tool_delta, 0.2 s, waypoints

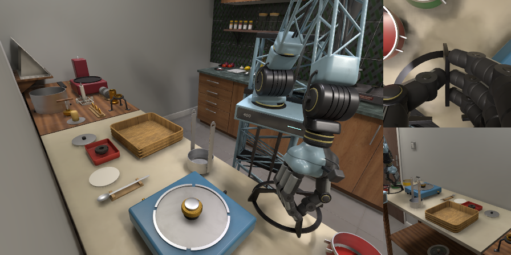R 290 415 353, -10 97 -24, -99 -7 14, 0, tips 0 -12 175, 30 10 177, 0 11 178, -30 11 178. Camera 534, 1 47 88, 100 -3 0

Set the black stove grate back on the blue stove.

R517521458500498500500t500524487i500488495m500485494r500487494
